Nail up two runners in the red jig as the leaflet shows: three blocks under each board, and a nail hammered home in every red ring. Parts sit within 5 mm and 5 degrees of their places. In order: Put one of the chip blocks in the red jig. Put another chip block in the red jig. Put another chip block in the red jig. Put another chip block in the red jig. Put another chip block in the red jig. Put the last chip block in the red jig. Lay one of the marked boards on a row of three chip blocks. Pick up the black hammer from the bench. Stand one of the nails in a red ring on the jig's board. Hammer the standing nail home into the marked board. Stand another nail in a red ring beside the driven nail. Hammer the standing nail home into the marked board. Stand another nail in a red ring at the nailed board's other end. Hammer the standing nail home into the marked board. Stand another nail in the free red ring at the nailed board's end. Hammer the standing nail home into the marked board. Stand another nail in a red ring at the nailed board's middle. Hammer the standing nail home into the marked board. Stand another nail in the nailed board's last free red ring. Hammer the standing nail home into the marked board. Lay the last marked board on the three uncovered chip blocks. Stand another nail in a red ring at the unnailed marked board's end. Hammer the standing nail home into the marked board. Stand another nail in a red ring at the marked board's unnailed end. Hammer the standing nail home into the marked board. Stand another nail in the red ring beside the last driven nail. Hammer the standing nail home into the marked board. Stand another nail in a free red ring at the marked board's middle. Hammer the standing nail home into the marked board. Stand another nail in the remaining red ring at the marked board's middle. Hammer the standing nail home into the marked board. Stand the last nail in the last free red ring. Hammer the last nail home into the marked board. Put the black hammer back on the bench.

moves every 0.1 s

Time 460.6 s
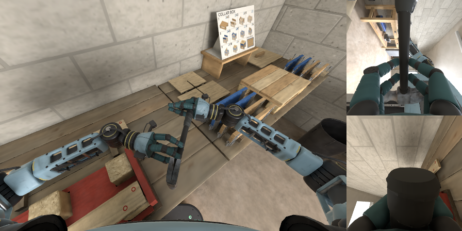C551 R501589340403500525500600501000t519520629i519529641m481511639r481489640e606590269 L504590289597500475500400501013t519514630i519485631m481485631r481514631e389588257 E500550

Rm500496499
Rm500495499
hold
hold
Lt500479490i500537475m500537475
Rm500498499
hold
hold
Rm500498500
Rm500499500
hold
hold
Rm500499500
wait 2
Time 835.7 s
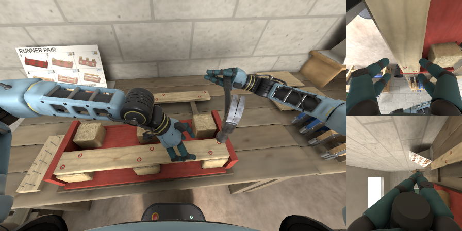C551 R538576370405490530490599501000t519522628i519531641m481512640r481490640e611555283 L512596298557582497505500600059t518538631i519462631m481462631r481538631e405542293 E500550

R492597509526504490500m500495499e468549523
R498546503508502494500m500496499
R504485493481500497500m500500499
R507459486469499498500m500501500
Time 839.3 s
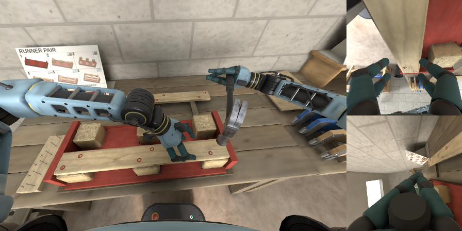C551 R540569367404496529491599485000t519522628i519531641m481517641r481490640e613552280 L512597298557582497505500600059t518538631i519462631m481462631r481538631e405543292 E500550

R491600509529503489500m500492499e473549524
R491613509532503488500m500492498
R494560504517503493500
R500475495492501502500
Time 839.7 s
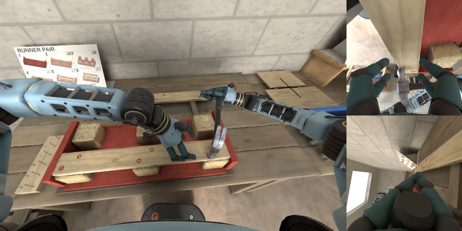C551 R538597369405496530501599514000t519522628i519531641m481509639r481489640e606565284 L512596297557582497505500600059t518538631i519462631m481462631r481538631e405542291 E500550

R505417489475499508500m500501500e523459485
R506398487469497510500e523451482
R505420491474497508500m500498500e513463486
R497512501501500499500m500496500e495505505
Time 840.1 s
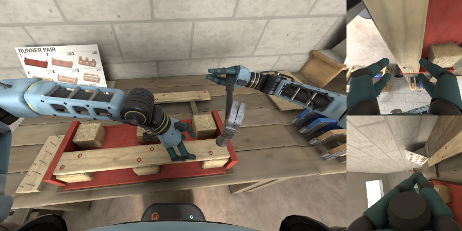C551 R540568367405497529492598485000t519522628i519531641m481515640r481490640e614552279 L512596298557582497505500600059t518538631i519462631m481462631r481538631e405542292 E500550

R492600509529503489500m500496500e473549525
R491612509533503488500m500495499e469556526
R494560504517503493500m500495499
R500475495492501502500m500495499
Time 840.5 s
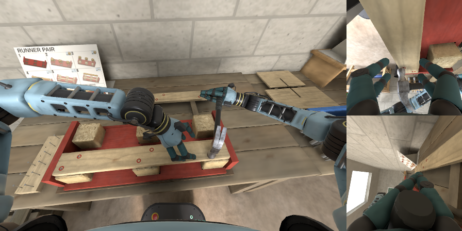C551 R538597369405497531501599513000t519522628i519531641m481510640r481489640e606565284 L512596297557582497505500600059t518538631i519462631m481462631r481538631e405542291 E500550

R504418489475499508500m500499500
R507397487469497510500e523451481 Le500500500
R505420491474497509500m500498500e513463486
R498512501501500499500m500494499e494504508
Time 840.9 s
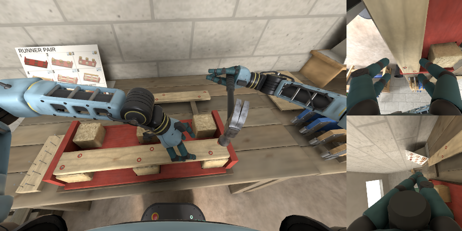C551 R540568366405496529491598485000t519522628i519531641m481516641r481490640e614552279 L512596298557582497505500600059t518538631i519462631m481462631r481538631e405542292 E500550

R491600509529503489500m500495499e473548524
R491612509533503487500m500495499e470555525
R494561504517503493500e483531512
R500475495492501502500m500495499e509487494
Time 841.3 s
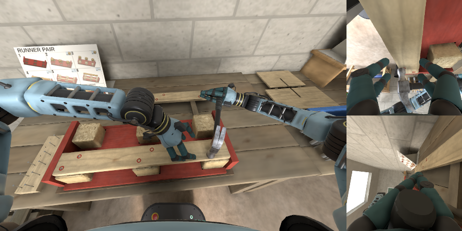C551 R538597369405497531501599513000t519522628i519531641m481511640r481489640e606565284 L512596297557582497505500600059t518538631i519462631m481462631r481538631e405542291 E500550

R505417489475499508500m500498500e523457484
R507397487469498510500
R505420490474497509500
R497512500501500499500m500494499
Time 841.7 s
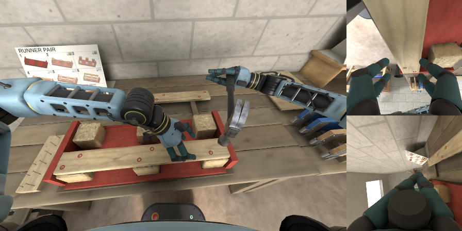C551 R540568366405496530491598485000t519522628i519531641m481516641r481490640e614551279 L512596298557582497505500600059t518538631i519462631m481462631r481538631e405542292 E500550

R491599509529502489500m500495499e473549524
R491613510533503487500m500495499e469555526
R495564505517503493500
R502494502491501500500m500495499
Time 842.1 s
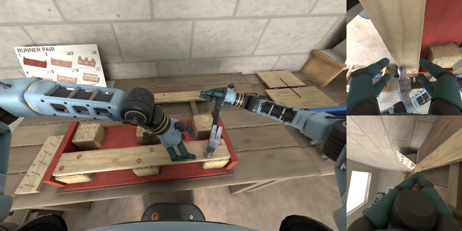C551 R538598369405497531501599512000t519522628i519531641m481511640r481488640e606565284 L512596297557582497505500600059t518538631i519462631m481462631r481538631e405542291 E500550

R508455502474499504500m500498500
R509454503475499504500
hold
R501490501m500495499
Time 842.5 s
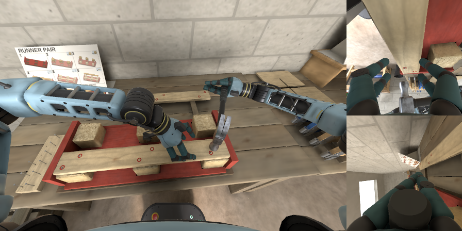C551 R540586370405501530498599490000t519522628i519531641m481517641r481490640e609558284 L512596297557582497505500600059t518538631i519462631m481462631r481538631e405542292 E500550

R499497500
Rm500493499
R498489497495500502500m500490499
R497447492490500509500m500489498e510481491
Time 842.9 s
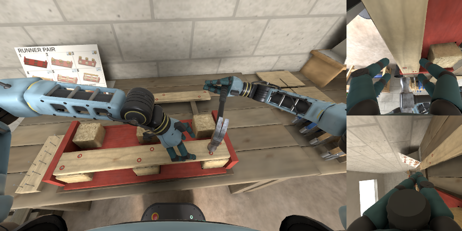C551 R540584370405499530497600491000t519522628i519531641m481519641r481490640e609558284 L512596297557582497505500600059t518538631i519462631m481462631r481538631e405542291 E500550

R495418489490500514500m500488498e515475485
R491483495510501506500m500487498e499503501
R488577503532502494500m500487497e472547521
R490606508533503490500m500488497e464556527
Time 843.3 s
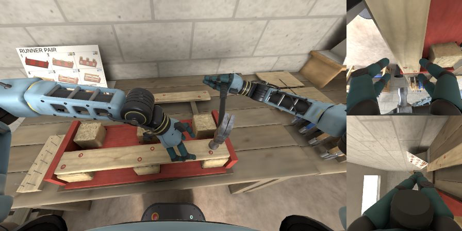C551 R538585371405490530493599511000t519522628i519531641m481507639r481490640e610558284 L512596298557582497505500600059t518538631i519462631m481462631r481538631e405542293 E500550

R495557504515502495500
R502450495482500505500m500498499
R507386486464497511500m500503501e534444475
R503449492486499504500m500504501e514476491
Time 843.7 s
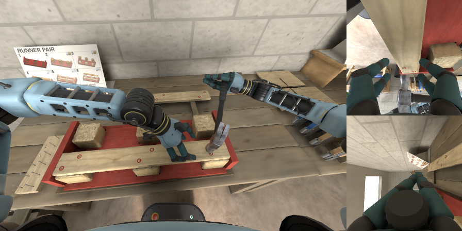C551 R538571369405488531487599497000t519522628i519531641m481513640r481489640e610558282 L512596297557582497505500600059t518538631i519462631m481462631r481538631e405542291 E500550

R495557503517502494500i500447484m500498500e477530518
R492602509527503489500i500444482
R495557506515502494500i500442481
R503450496484499505500
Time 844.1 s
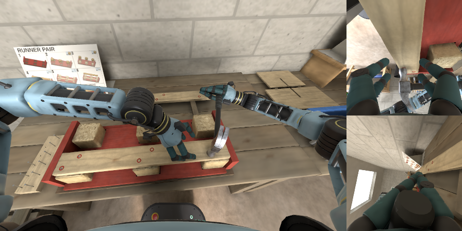C551 R537593370405490530494599516000t519522628i519531641m481510640r481489640e604566285 L512596297557582497505500600059t518538631i519462631m481462631r481538631e405541290 E500550

R506385487465498511500e533444476 Le500500500
R503448492487500504500e514474492
R495556503517502494500e477530517
R492601509527503489500m500494499e465551526
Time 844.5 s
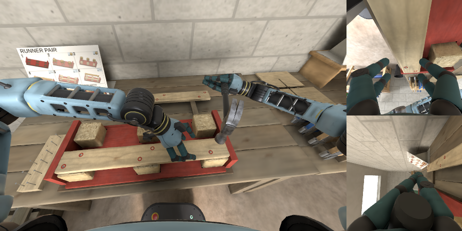C551 R538579371405489531490599504000t519522628i519531641m481512640r481489640e609559285 L512596298557582497505499600059t518538631i519462631m481462631r481538631e405542293 E500550

R495557506515502494500m500498500e480530514 Le501505499
R503449496484500505500e518473489
R507384486465498511500e535443476
R503444491485499505500e515473491
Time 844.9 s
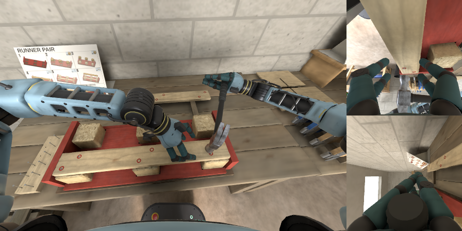C551 R539572369406489531487599497000t519521628i519530641m481519641r481490640e610558283 L512596297557582497505500600059t518538631i519462631m481462631r481538631e404542291 E500550

R495553502516502494500e478530517
R492601509527502489500m500493498e465552525
R495563507517502493500m500498499e478534515
R502458497487500505500e515479491
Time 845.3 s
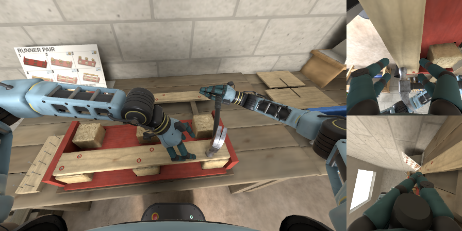C551 R537595371405490530495599516000t519522628i519531641m481510639r481489640e603567286 L512596297557582497505500600059t518538631i519462631m481462631r481538631e405542290 E500550

R507383487464498512500e535441476
R504434490482499506500e519468488
R496544501515502495500i500447484e481526515
R492601508528503489500i500445483m500491499
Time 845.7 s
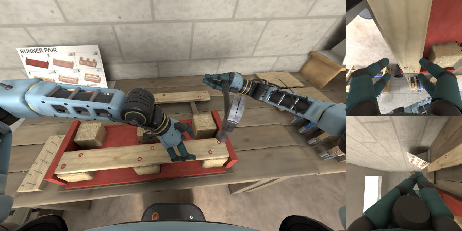C551 R538584372405490530492599508000t519522628i519531641m481511639r481488640e609558285 L512596298557582497505499600059t518538631i519462631m481462631r481538631e405543293 E500550

R494571508520502493500i500443481m500498500
R502469498490500503500i500442481
R507384488464498512500e535441477
R505425490479499507500
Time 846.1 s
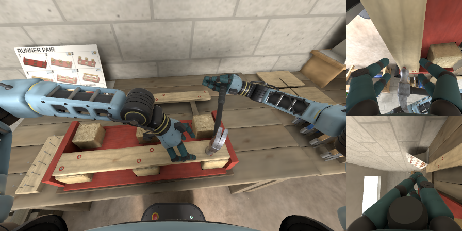C551 R539574370405489531488599498000t519521628i519530641m481519641r481490640e608559283 L512596297557582497505500600059t518538631i519462631m481462631r481538631e404542291 E500550

R496534501512502496500i500447484m500497500
R492598508527503489500i500453488
R493577508521502492500i500451487m500497499
R501514498496501496500i500448486e501500502
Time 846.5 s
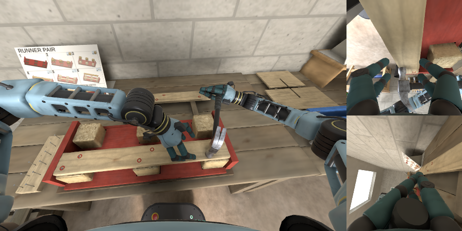C551 R537595372405489530495598518000t519523627i519532641m481512640r481489640e603568287 L512596298557582497505500600059t518538631i519462631m481462631r481538631e405542291 E500550

R507467488473499497500i500445484e522465490
R509458486469500497500i500443483e523460487 Le500501499
R505472491i500442481m500498500e512475492 Le500501499
R502489497490500500500m500497500e503490498
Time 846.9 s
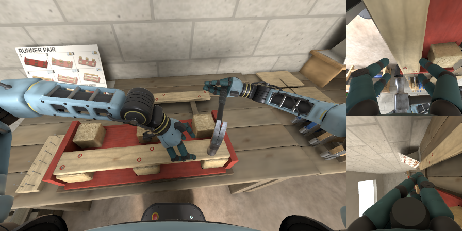C551 R540585369405501531498600492000t519522627i519532641m481516640r481490640e610557283 L512596297557582497505500600059t518538631i519462631m481462631r481538631e405542292 E500550

R500497500i500442481e498496503
Ri500442481
Rm500493499
Ri500441480m500491499 Lt500498500i500502500m500502500r500498500
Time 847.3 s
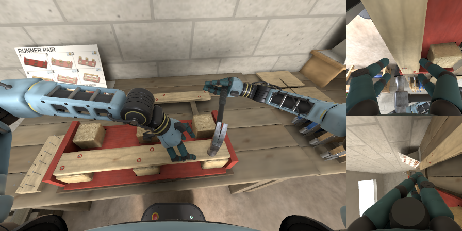C551 R540585369405500531498600492000t519522627i519531641m481519641r481490640e610557283 L512596297557582497505500600059t518538631i519462631m481462631r481538631e405542291 E500550

Ri500442481m500490499 L500498499501502499500t500496500i500507500m500507500r500493500
Rm500489498 L501497501503505499500t500499500i500501500m500501500r500499500
Rm500487498 L504494503505510499500t500493500i500510499m500510499r500490499
Rm500485497 L506491505508514498500t500499500i500501500m500501500r500499500
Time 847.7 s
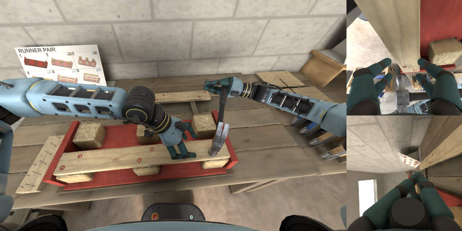C551 R540585369405500531498600493000t519522627i519531641m481517641r481490640e610557283 L513595298557582496513496599048t518533631i519468631m481469631r481531631e405542292 E500550

L507489507510517498500t500499500
Ri500441480m500486497 L507488508512519497500
Ri500442481m500487498 L508488508512520497500i500499500
Rm500486497 L508488508512519497500
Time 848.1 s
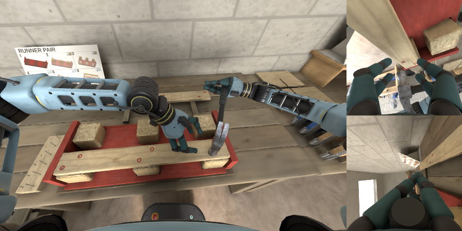C551 R540585369405500531498600493000t519522628i519531641m481514640r481490640e610557283 L516591301558581493535482592050t518533631i519467631m481467631r481533631e407543293 E500550

Rm500486497 L508488508512519497500
Rm500484496 L508488508512519497500
Rm500485496 L508488508512519497500
Rm500485496 L508488508511519497500
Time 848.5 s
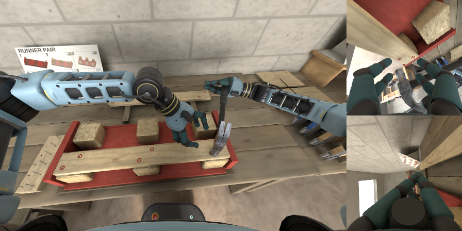C551 R540585369405500531498600493000t519522628i519531641m481510639r481490640e610557283 L519587305559580491554469578050t518533631i519467631m481467631r481533631e411544295 E500550

L508488508512519497500
Rm500487497 L507488508512519497500
L507488507512519497500
Ri500442480 L507488507512519497500
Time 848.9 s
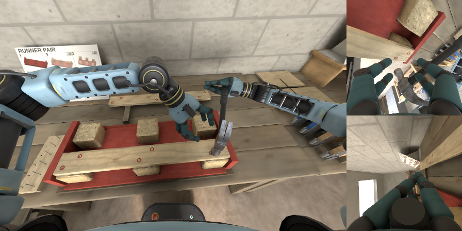C551 R540585369405500531498600493000t519522628i519531641m481511640r481490640e610557283 L522583308559580488570457558050t518533631i519467631m481467631r481533631e414544297 E500550

Ri500442481 L508488507511519497500
Rm500484496 L508488508512519497500
L508487508512519497500
L508487508512519497500
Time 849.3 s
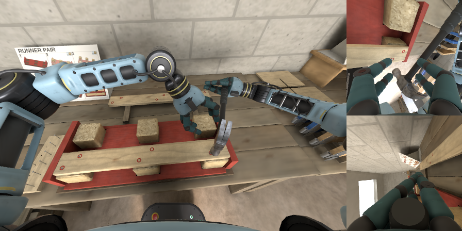C551 R540585369405500531498600493000t519522628i519531641m481512640r481490640e610557283 L525579311558580486579449533050t518533631i519467631m481467631r481533631e419545299 E500550

Rm500483495 L508488508512519498500
L508488507511519498500
L508488507511519497500
Rm500489497 L508488508512519497500
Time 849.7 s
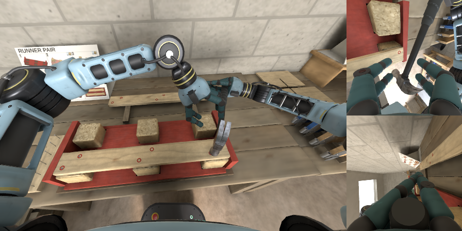C551 R540585369405500531498600493000t519522628i519531641m481506638r481490640e610557283 L528575314556581483583444507050t518533631i519467631m481467631r481533631e424545300 E500550

L508488508512519497500
L508488508512518497500
R500492502495499499500m500491498 L510494505510516497500
R501485505496498498500 L514503502509514498500
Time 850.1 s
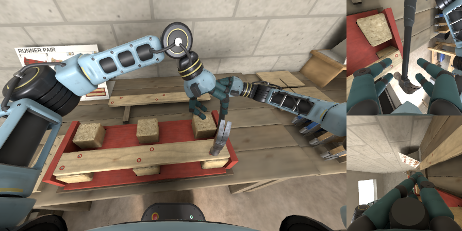C551 R540584370405501530498600493000t519522628i519531641m481511640r481490640e610556283 L531572317555582482579442481050t518533631i519467631m481467631r481533631e430544302 E500550

R501484506497498498500m500490497 L513508500506509498500
Rm500490498
R499497500494500500500
R498498498492500500500 L498499498501500500500
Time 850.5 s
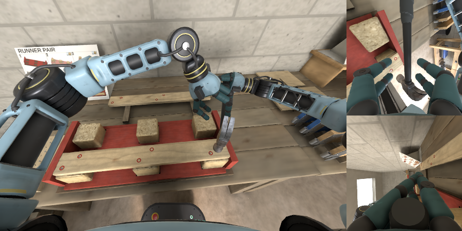C551 R540582371404502529500600494000t519522628i519531641m481514640r481490640e609555284 L534574317555582481577442474050t518533631i519467631m481467631r481533631e433545302 E500550

R498499498491500500500 L498499498
R499498498492500500500
Rm500488497
R499498499493500500500
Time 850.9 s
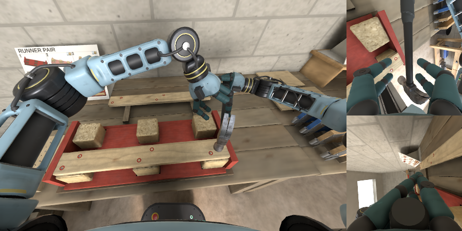C551 R540582371404502529500600491000t519522628i519531641m481513640r481490640e609555284 L534574317554582482578443474050t518533631i519467631m481467631r481533631e433545302 E500550

hold
Rm500486496
hold
Rm500487496 L496495500
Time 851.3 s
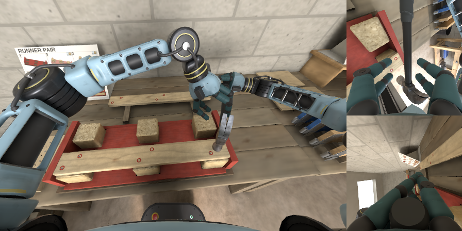C551 R540582371404503529500600490000t519522628i519531641m481508639r481490640e609555284 L534574317554582482578443474050t518533631i519467631m481467631r481533631e433545302 E500550

Rm500490497 L492491502
R499497500496501500500 L494493501
R499497502498502500500 L499502499
R500497502499503500500m500492498 L503507497
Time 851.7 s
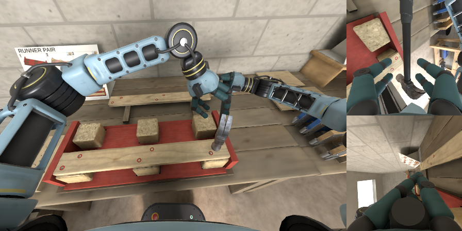C551 R541581372405502530500600492000t519522628i519531641m481506638r481490640e609555284 L533573318554582482578443474050t518533631i519467631m481467631r481533631e433544302 E500550

L503506498
hold
Rm500492498
hold
Lt500498500i500502500m500503500r500498500
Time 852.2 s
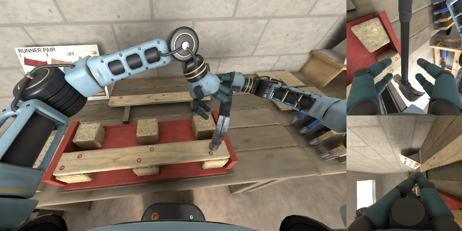C551 R541581372405502532500600494000t519522628i519531641m481508639r481490640e609555284 L534574318554582482578443474050t518533631i519467631m481467631r481533631e433545302 E500550

Rm500492499 L500501498t500495500i500505500m500505500r500495500
L503505497499500500500m500505500
L507510496498500499500t500495500i500505500m500505500r500495500
L511516496498500499500t500499500i500502500m500502500r500498500
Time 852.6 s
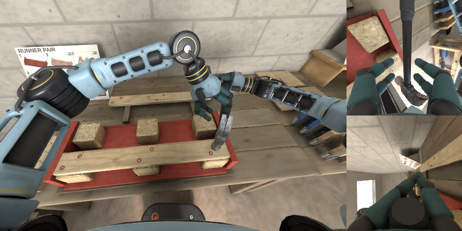C551 R541581372405502532500600494000t519522628i519531641m481513640r481490640e609555284 L536576317555581481577442475039t518528631i519472631m481473631r481528631e434546302 E500550

Rm500489498 L510514496498500499500t500491498i500513497m500514497r500487497
R498498499 L506509497t500498500i500503500m500503500r500497500
Lt500491498i500513496m500514496r500487496
Lt500500501i500500501m500500501r500502501
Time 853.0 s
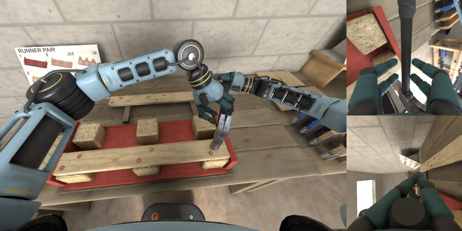C551 R541581372405502532500600494000t519522628i519531641m481514640r481490640e609555284 L538579317555581479577441476023t518521630i519481629m481482629r481519629e436548303 E500550

Rm500487497 Lt500497501i500502501m500503501r500503501
Lt500498501i500501502m500501502
Rm500487497 Lt500496500m500503501
Rm500485496 Lt500495500i500504500m500505500
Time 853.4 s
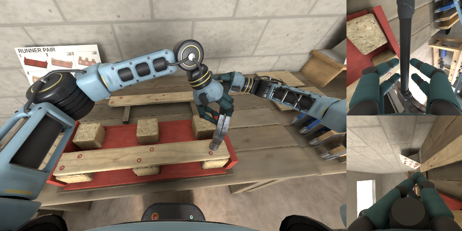C551 R541581373405502532500600494000t519522628i519531641m481511640r481490640e609555284 L538579317555581479577441475019t518518631i519483631m481484631r481524631e436548303 E500550

Lt500495500i500505500m500505500
Lt500501500m500501500
Lt500498499i500502500m500503499r500498500
Lt500487495i500516493m500518492r500482495
Rm500488497 Lt500477489i500528484m500531482r500469486
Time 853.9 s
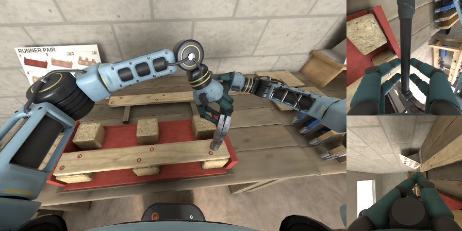C551 R541581372405502532500600494000t519522628i519531641m481508639r481490640e609555284 L538579317555581479577441475015t518518631i519486631m481486631r481520630e436548303 E500550

Lt500472486i500534478m500536477r500466481
Rm500489497 Lm500535477r500468482
Rm500489497 L499499498500500500500t500474487r500469483
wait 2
R499499498500500500500t500510493i500483499m500503501r500499500
Rt500495502i500493500m500514502r500488501
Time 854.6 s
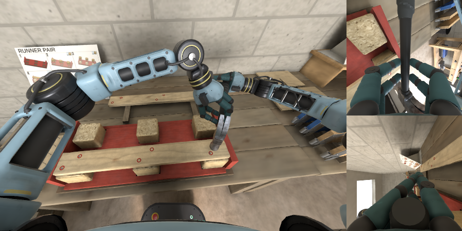C551 R541581372405501532500600496000t519521628i519531641m481512640r481489640e609555284 L538580317555581479577441475013t519516630i519487630m481487631r481517629e437548303 E500550

Rt500468511i500510498m500532500r500473500
Rt500442510i500532492m500541495r500457495
Rt500425501i500534491m500545490r500461494
Rt500448495i500522493m500529491r500468491 L498497499
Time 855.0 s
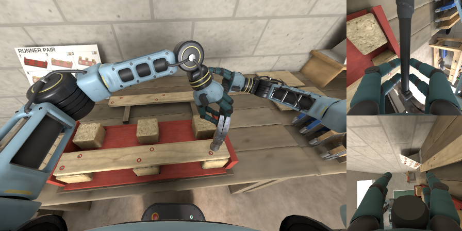C551 R541581372405501532500600495087t519454638i519558635m481556636r481448637e609555284 L538580317555581479577441475013t519516630i519487630m481487631r481517629e437548303 E500550

Ri500512494m500516493r500481493
Rt500487495i500506497m500506497
hold
hold
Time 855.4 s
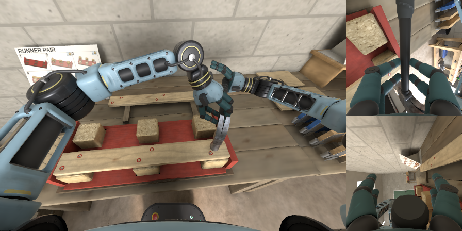C551 R541581372405502532500600494112t519435632i519565631m481566631r481434631e609555284 L538580317555581479577441475013t519516630i519487630m481487631r481517629e437548303 E500550

R497499495501499500500
R496499491502499499500
R494500484503499499500
R493500482503499499500
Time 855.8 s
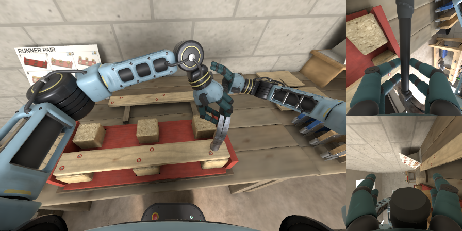C551 R540581369405502531500600496112t519434632i519566631m481566631r481434631e610555282 L538580317555581479577441475013t519516630i519487630m481487631r481517629e437548303 E500550

R494500485
hold
R498499497501500500500
hold
